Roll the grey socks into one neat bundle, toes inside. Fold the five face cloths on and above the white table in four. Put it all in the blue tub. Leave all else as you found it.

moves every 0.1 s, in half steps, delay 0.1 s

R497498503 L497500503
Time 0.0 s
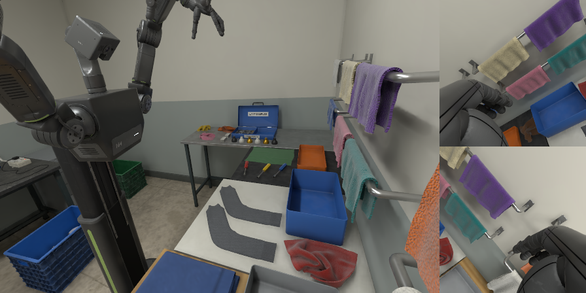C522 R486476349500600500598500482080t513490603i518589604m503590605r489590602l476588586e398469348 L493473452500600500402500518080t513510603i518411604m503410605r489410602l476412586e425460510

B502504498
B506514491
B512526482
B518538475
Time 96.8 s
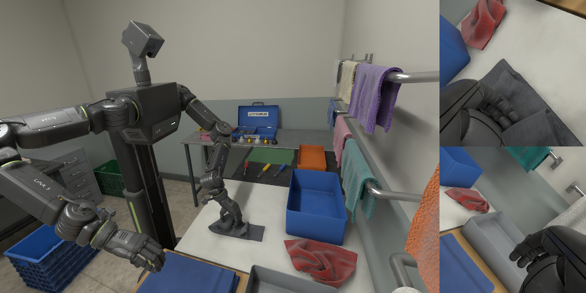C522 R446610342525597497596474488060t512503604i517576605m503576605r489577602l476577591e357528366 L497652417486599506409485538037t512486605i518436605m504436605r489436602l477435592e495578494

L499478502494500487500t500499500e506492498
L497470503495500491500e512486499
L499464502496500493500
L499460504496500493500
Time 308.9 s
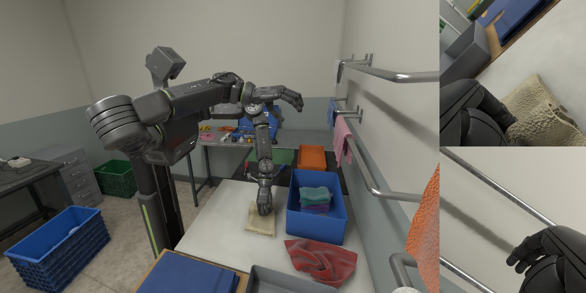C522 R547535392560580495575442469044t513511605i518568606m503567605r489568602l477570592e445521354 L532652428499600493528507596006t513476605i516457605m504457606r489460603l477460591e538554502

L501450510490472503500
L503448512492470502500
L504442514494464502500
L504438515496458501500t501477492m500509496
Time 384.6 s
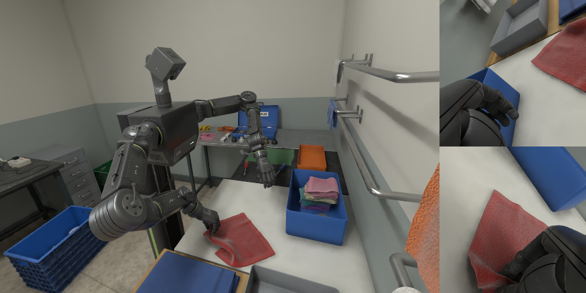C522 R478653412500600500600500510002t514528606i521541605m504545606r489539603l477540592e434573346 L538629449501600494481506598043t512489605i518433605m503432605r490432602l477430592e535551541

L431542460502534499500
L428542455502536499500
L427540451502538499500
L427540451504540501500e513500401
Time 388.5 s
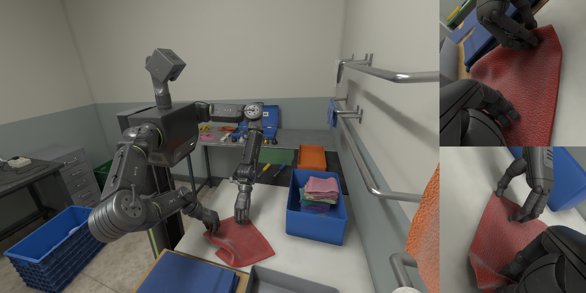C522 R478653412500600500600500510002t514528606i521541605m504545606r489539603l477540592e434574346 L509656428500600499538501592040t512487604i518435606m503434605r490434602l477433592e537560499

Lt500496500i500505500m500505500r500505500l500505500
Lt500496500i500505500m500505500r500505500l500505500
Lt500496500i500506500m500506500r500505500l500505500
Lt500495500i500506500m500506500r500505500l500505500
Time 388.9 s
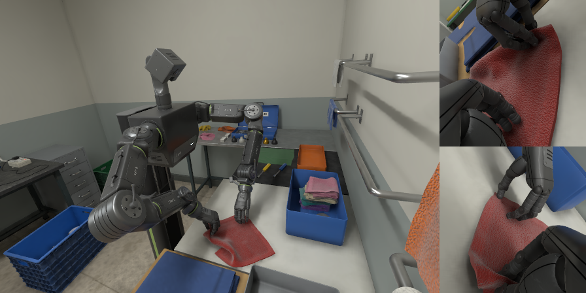C522 R478653412500600500600500510002t514528606i521541605m504545606r489539603l477540592e434574346 L509656428500600499538501592031t512484605i518440606m503439606r490441602l477439592e537560499

Li500506500m500506500r500505500l500505500
Lt501495500i500506500m500506500r500505500l500505500
Lt501495500i500507500m500506500r500505500l500505500
Lt501495500i500507500m500506500r500505500l500505500
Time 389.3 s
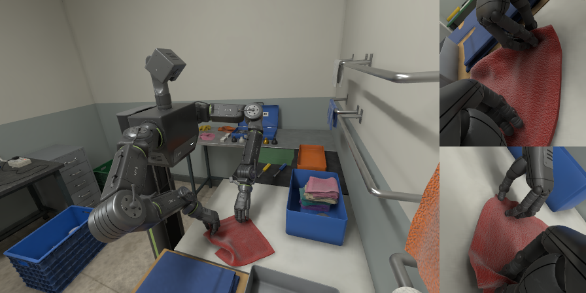C522 R478653412500600500600500510002t514528606i521541605m504545606r489539603l477540592e434574346 L509656428500600498538502592021t512480605i518446606m503445606r490447602l477445592e537560499

Lt500495500i500508499m500507499r500505500l500505500
Lt500495500i500509499m500507499r500505500l500505500
Lt500494500i500509499m500507499r500505500l500505500
Lt500494500i500508499m500506500r500505500l500505500
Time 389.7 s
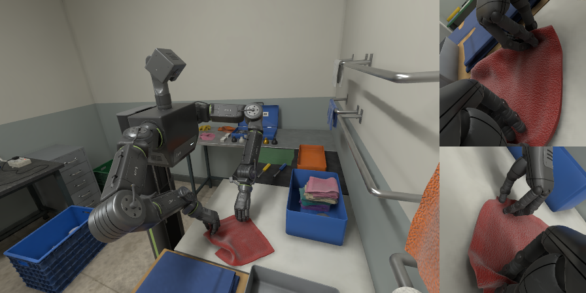C522 R478653412500600500600500510002t514528606i521541605m504545606r489539603l477540592e434574346 L509656428500600498538502592010t513475605i518452607m503452606r490453602l477451592e537560499

Lt500494500i499509498m500506500r500505500l500505500
Lt500493500m500506500r500505500l500505500
Lt500493499m500507499r500505500l500505500
Lt500492499m501502498r500504500
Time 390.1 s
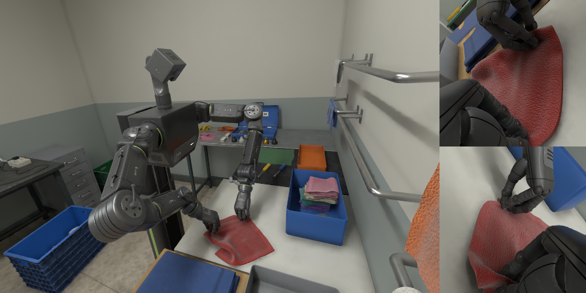C522 R478653412500600500600500510002t514528606i521541605m504545606r489539603l477540592e434574346 L509656428500600498538502592000t513470606i517461604m503456607r490459602l477457592e537560499

Lt500491499m501501498
Lt500491499
Lt500491498i500501500m500503499
Lt501487495i499506498m500505499
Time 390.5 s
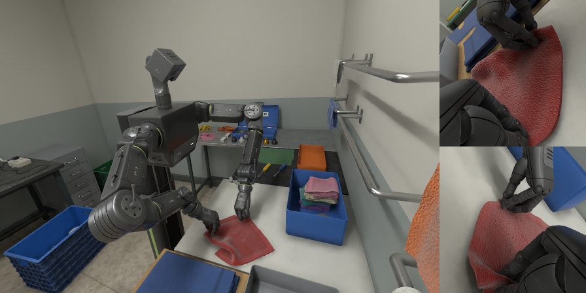C522 R478653412500600500600500510002t514528606i521541605m504545606r489539603l477540592e434574346 L509656428500600498538502592000t512467606i518460605m503456606r490462602l477460592e537560499

Lt502479491i499511495m500508497
Lt503478491i498512495m501509497
hold
Lm501507497
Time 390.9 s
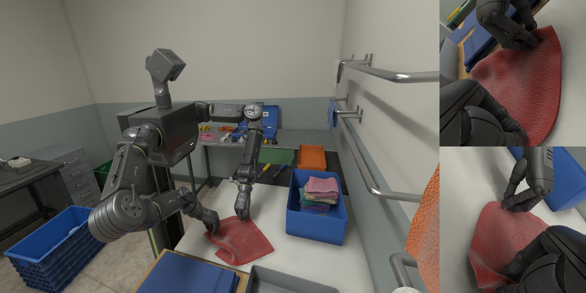C522 R478653412500600500600500510002t514528606i521541605m504545606r489539603l477540592e434574346 L509656428500600498538502592000t510464605i517462604m503458606r490462602l477460592e537560499

Lt504481492
Li497507496
hold
hold
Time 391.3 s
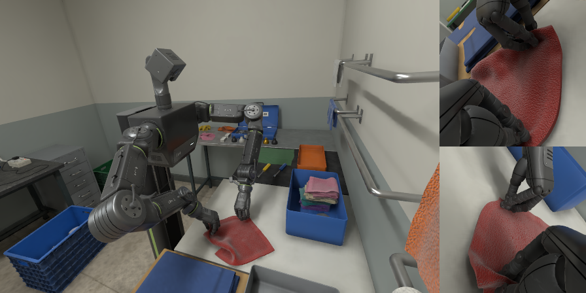C522 R478653412500600500600500510002t514528606i521541605m504545606r489539603l477540592e434574346 L509656428500600498538502592000t511459603i518463604m502459606r490462602l477460592e537560499

Lt504485493i498508496
hold
hold
Li497507497
Lt503487494
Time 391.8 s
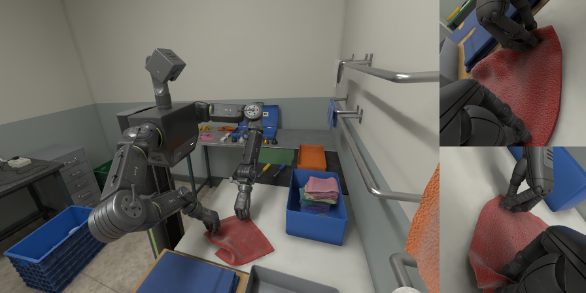C522 R478653412500600500600500510002t514528606i521541605m504545606r489539603l477540592e434574346 L509656428500600498538502592000t512457603i520464603m502459606r490462602l477460592e537560499

hold
Li499509495
hold
hold
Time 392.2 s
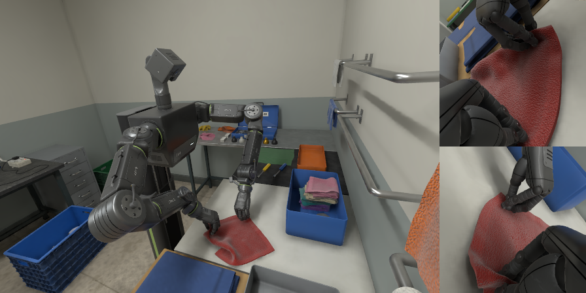C522 R478653412500600500600500510002t514528606i521541605m504545606r489539603l477540592e434574346 L509656428500600498538502592000t510457603i516463604m502458606r490462602l477460592e537560499

Lt505486494
hold
Li500508497
hold
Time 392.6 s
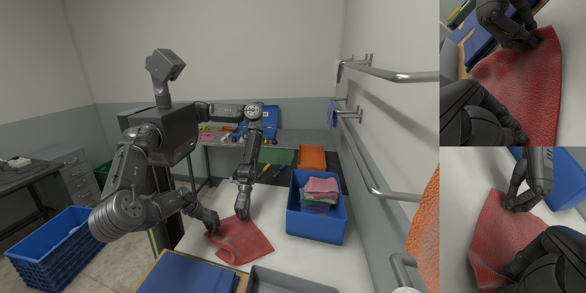C522 R478653412500600500600500510002t514528606i521541605m504545606r489539603l477540592e434574346 L509656428500600498538502592000t509458603i516463603m502458606r490462602l477460592e537560499

hold
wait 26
L498496501
L498490501499500502500
L496482499
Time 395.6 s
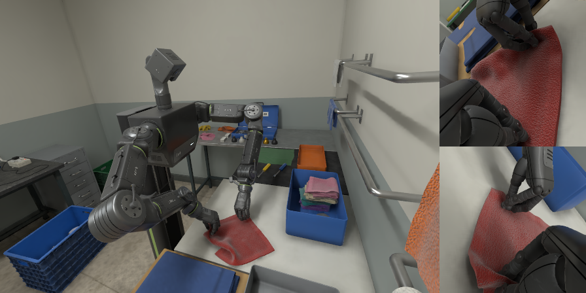C522 R478653412500600500600500510002t514528606i521541605m504545606r489539603l477540592e434574346 L509656428500600498538502592000t510457603i517462604m502458606r490462602l477460592e537560499

L496480499
L494482500
hold
hold
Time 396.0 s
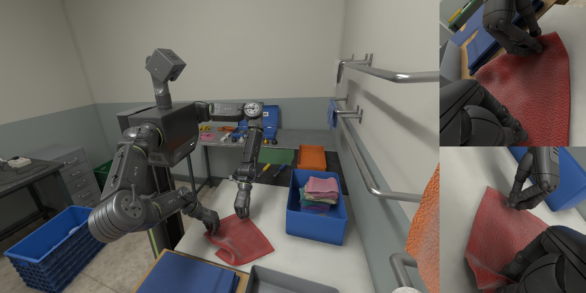C522 R478653412500600500600500510002t514528606i521541605m504545606r489539603l477540592e434574346 L509653428499600498538502592000t510457603i517462604m502458606r490462602l477460592e537558499

Lt502506502i500498501m501500499r500498500
Lt501506501i501496501r500496500l500496500
Li502496501
hold
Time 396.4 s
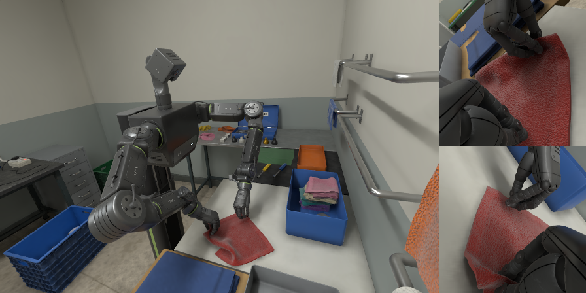C522 R478653412500600500600500510002t514528606i521541605m504545606r489539603l477540592e434574346 L509653428499600498538502592000t510458603i518461604m503457606r490459602l477458592e537558499

Lt500504501
L499500502t500503500i502497501
L501500504t499503500
Lm499500500
Lt499501500
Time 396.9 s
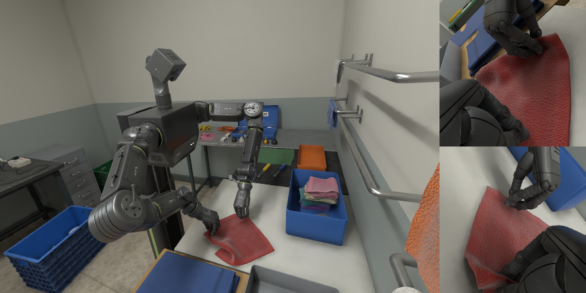C522 R478653412500600500600500510002t514528606i521541605m504545606r489539603l477540592e434574346 L509653428499600498538503592000t511459602i519462604m503458606r490458602l477456592e537558499

Li502497501
Lt499501500
hold
Lt498502500
hold
Li502496501
L496498501t498510502i503490503m499493502r499492501l498493502
Lt498526503i503475505m500478503r498481502l498482502
L496496501t498536501i504464503m500470502r499470501l500475501
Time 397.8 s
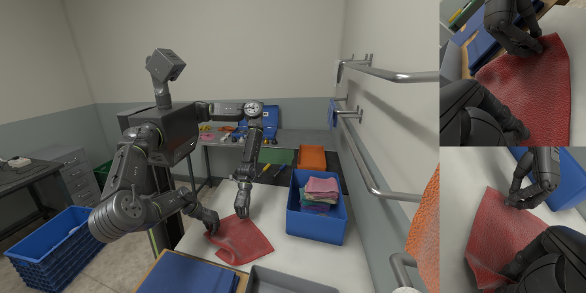C522 R478653412500600500600500510002t514528606i521541605m504545606r489539603l477540592e434574346 L509653428499600498538502592000t510460601i520461604m502457606r489457603l476455592e537557499

L496496499498500501500t500529500i500473501m500478499r501478499l500479499
Lt501517499i499483499m501486498l502485497
Lt502507500i498489498m501494498r501493498l501491498
L496498501t502502500i497491498
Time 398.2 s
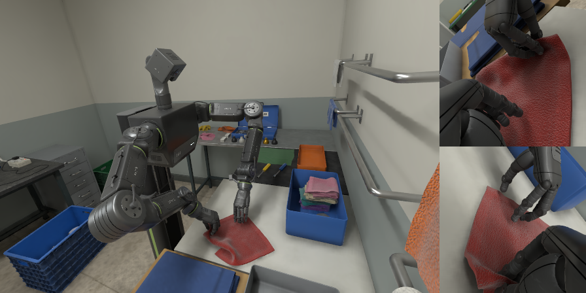C522 R478653412500600500600500510002t514528606i521541605m504545606r489539603l477540592e434574346 L508653427498600497538503592052t509495603i522430609m501428607r489429603l476429593e537558499

Li497494498m501499499l500497499
Lt501500500i498496498r500499500
L496500501498500501500i499497498
Lt501500501i500497498
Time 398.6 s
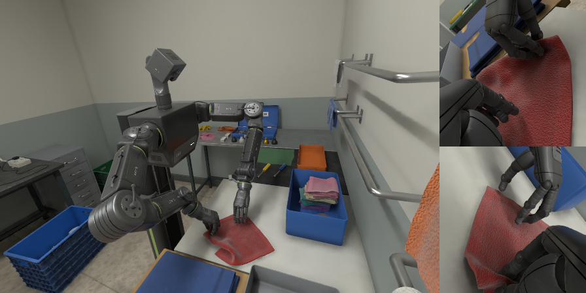C522 R478653412500600500600500510002t514528606i521541605m504545606r489539603l477540592e434574346 L508653427498600497538503592058t511497603i519426608m503425606r489425602l477423591e537558499

L499500502i500497498
Lt501499501i499496498
L499500502i499496498
L499502502i500496498
Li500497498
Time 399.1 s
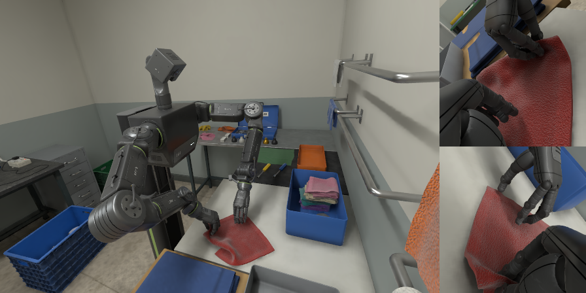C522 R478653412500600500600500510002t514528606i521541605m504545606r489539603l477540592e434574346 L508653427498600496538504592058t512496605i518426608m503425606r489425602l477424591e537558500

L499502502
L499502502i500498498
Li500501499
Li500502499
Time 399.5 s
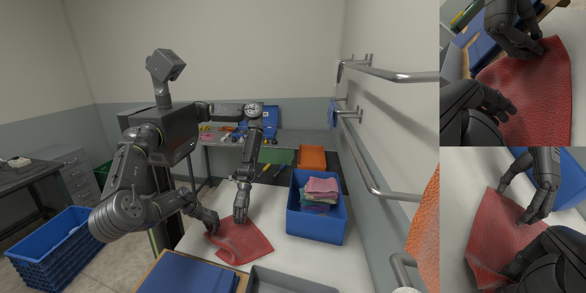C522 R478653412500600500600500510002t514528606i521541605m504545606r489539603l477540592e434574346 L508653427498600496538504592058t512496605i518424606m503425606r489425602l477424591e537559500

hold
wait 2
L499502502
L499504502
L499508502
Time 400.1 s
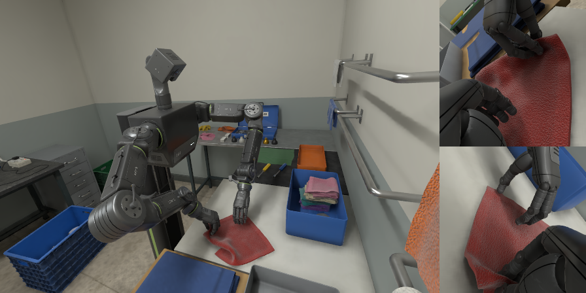C522 R478653412500600500600500510002t514528606i521541605m504545606r489539603l477540592e434574346 L508654427498600496538504592057t512496605i518426605m503425606r489425602l477424591e537559500

L499510502
L499512502
L497512503
L497512503
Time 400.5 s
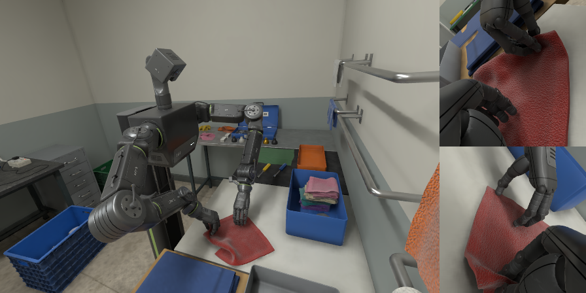C522 R478653412500600500600500510002t514528606i521541605m504545606r489539603l477540592e434574346 L508656427498600496538504592057t512496605i518426605m503425606r489425602l477424591e537561499

L499508502
L499506502
Lt501500500
hold
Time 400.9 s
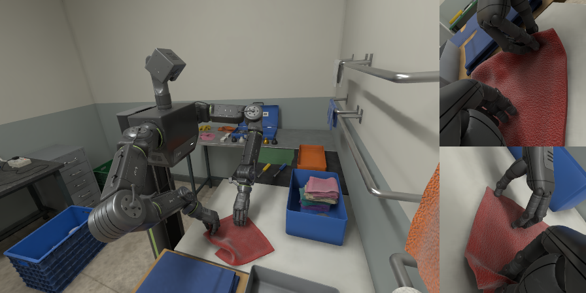C522 R478653412500600500600500510002t514528606i521541605m504545606r489539603l477540592e434574346 L508656427498600497538504592058t512496605i518426605m503425605r489425602l477424591e537562499

hold
R501498502 L501504502500500500500t501495500i500506500m500506500r500506500l500507500
R503498503 L501504502502500499500t501489500i500511500m500511500r500511500l500512500
R503498505e497506503 Lt501488500i500512500m500512500r500512500l500512500
R503500505e493510504 L498504501501500498500t501488500i500507500r500507500l500504500
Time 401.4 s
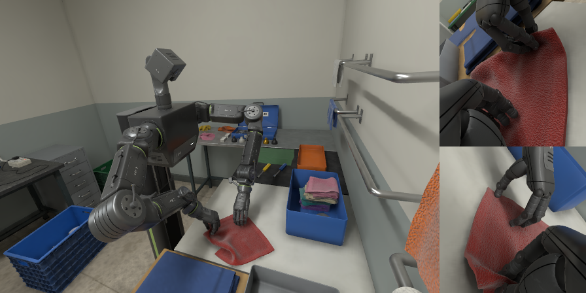C522 R479653412500600500600500510002t514528606i521541605m504545606r489539603l477540592e434574346 L508656427499600498538503592047t512492604i518433605m503432606r489432602l477433592e537561499

R504500507e490512503 Lt500490500i500505500m500506500r500505500l500503500
Re493512504 Lt500497500i500504500r500504500l500502500
R502498508 Lt500497500r500503500
R504498507e497510503 Lt501497500r500505500l500504500
